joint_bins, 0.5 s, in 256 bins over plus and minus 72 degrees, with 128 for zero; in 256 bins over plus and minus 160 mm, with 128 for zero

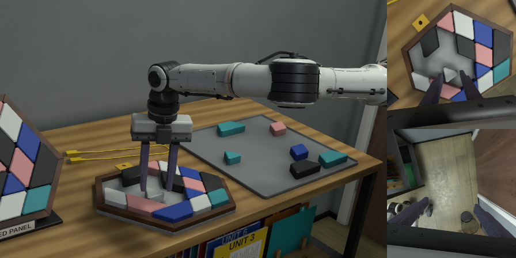R joints -40 125 36 75 118 -88 6, 483 -473 226, 0 0 -100, 0 -100 0, 128. L joints 63 106 -80 82 -80 75 -36, 245 682 53, 0 -1 -100, -20 -98 1, 47. Torso joints 329. Base. Camera -821 1101 692, 83 -39 -39, -37 -92 11

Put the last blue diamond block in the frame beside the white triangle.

128 128 128 128 128 128 128 255 131 130 136 158 121 135 158 115 126 128 128 128
